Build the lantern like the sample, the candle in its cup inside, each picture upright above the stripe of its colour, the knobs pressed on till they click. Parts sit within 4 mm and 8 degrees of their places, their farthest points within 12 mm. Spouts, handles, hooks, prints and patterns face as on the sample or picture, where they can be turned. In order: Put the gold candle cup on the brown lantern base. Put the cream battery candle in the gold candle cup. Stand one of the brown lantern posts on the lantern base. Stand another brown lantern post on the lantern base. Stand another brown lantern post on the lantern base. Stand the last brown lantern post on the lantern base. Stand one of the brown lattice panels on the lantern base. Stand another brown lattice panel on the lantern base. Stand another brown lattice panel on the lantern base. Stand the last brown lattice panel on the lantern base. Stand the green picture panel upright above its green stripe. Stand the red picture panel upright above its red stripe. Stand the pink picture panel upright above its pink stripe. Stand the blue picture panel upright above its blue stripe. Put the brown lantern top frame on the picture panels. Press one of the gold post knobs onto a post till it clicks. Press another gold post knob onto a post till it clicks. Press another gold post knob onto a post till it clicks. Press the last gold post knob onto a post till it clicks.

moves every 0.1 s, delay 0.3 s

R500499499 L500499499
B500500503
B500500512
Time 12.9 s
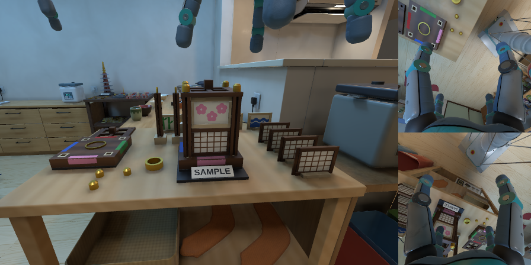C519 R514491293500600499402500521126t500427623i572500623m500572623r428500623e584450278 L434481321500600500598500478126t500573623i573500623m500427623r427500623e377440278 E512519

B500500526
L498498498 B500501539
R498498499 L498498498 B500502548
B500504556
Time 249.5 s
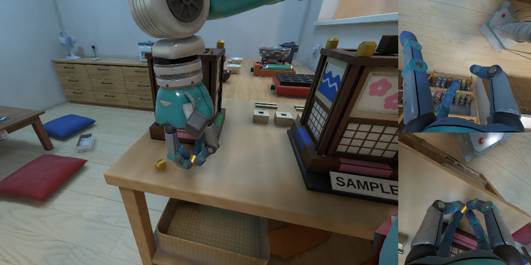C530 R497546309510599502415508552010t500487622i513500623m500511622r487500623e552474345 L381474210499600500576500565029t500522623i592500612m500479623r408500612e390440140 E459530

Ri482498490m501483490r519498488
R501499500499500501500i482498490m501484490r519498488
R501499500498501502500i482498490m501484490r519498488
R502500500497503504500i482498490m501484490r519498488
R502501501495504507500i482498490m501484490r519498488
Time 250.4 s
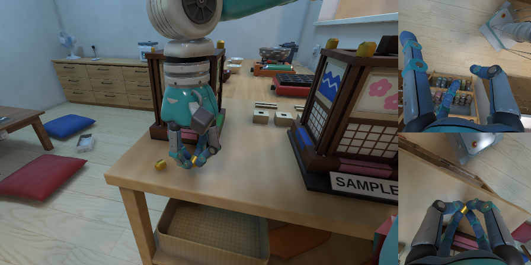C530 R497546309501600495417504556010t500487622i513500623m500511622r487500623e557474345 L381474210500600500576500565029t500522623i592500612m500479623r408500612e390440140 E459530

R501511500i482498490m501484490r519498488
R501509500i482498490m501484490r519498488
R501506500i482498490m501484490r519498488
Ri482498490m501484491r519498488
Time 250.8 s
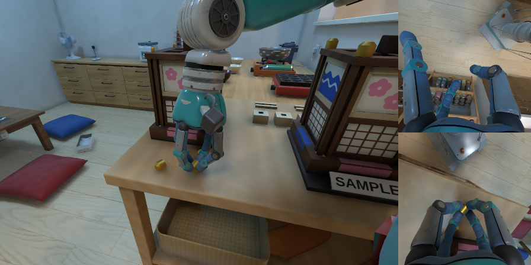C530 R498550310489598486421500561010t500487622i513500623m500511622r487500623e568476345 L381474210499600500576500565029t500522623i592500612m500479623r408500612e390440140 E459530

Rt500507496i489499495m501490495r512499494
Rt500501499i498500499m500498499r502500499
Rt500499500i501500500m500501500r499500500
Rt500498500i502500500m500502500r497500500
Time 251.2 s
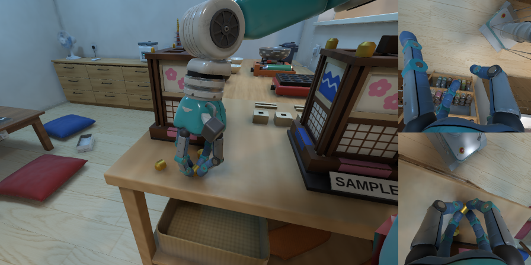C530 R498552310489598486421500561010t500487622i513500623m500511622r487500623e568478345 L381474210499600500576500565029t500522623i592500612m500479623r408500612e390440140 E459530

Rt500497500i503500500m500503500r496500500
R500500499t500495500i505500500m500507500r494500500
Rt500494500i506500500m500508500r494500500
Rt500497500i504500500m500506500r496500500
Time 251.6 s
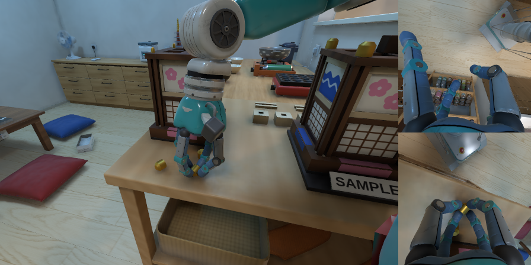C530 R498552310489598486421500561015t500484622i515500623m500513623r485500623e568478344 L381474210499600500576500565029t500522623i592500612m500479623r408500612e390440140 E459530

hold
Rt500500501
hold
hold
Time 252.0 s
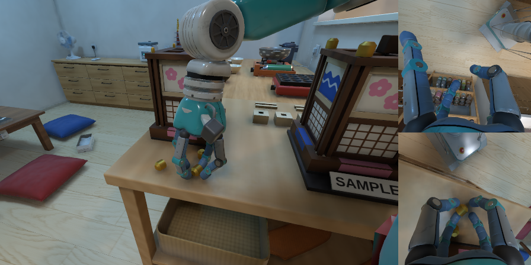C530 R498552310489598486421500561027t500479622i520500623m500520623r479500623e568478344 L381474210499600500576500565029t500522623i592500612m500479623r408500612e390440140 E459530

hold
R501495501500502500500
R501491503501505499500
R502487507503508497500
R504484512504512496500
R505483517504515495500
R505484520504516495500t500501500i499500500r501500500e501486500
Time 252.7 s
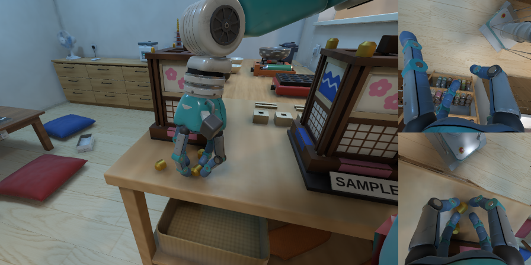C530 R498551311489599487423501564028t500479623i520500623m500521623r479500623e569477344 L381474210499600500576500565029t500522623i592500612m500479623r408500612e390440140 E459530

R505487519505515495500i499500500e499488500
R505491516504514495500i500500501e499492500
R503498510503510497500i501500500
R501503505502505499500
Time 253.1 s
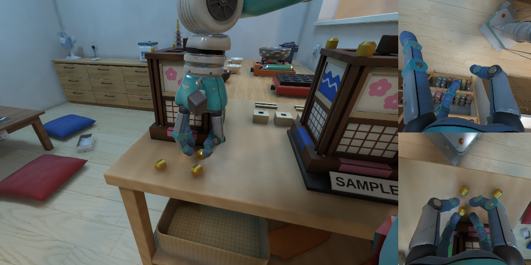C530 R500544318494600494438501578028t500479623i520500623m500521623r479500623e569472345 L381474210499600500576500565029t500522623i592500612m500479623r408500612e390440140 E459530

R501503501
hold
hold
Ri499500500
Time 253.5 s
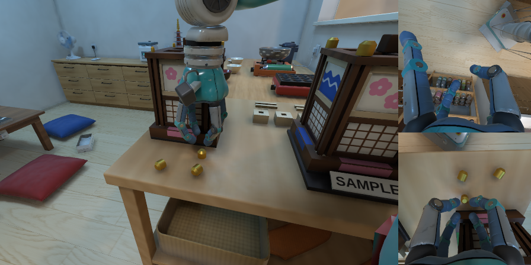C530 R501543323499600499451500587027t500480623i520500623m500521623r480500623e569470345 L381474210499600500576500565029t500522623i592500612m500479623r408500612e390440140 E459530

R500500499
R500504499
R500509500500500499500
R500514500
R500517499
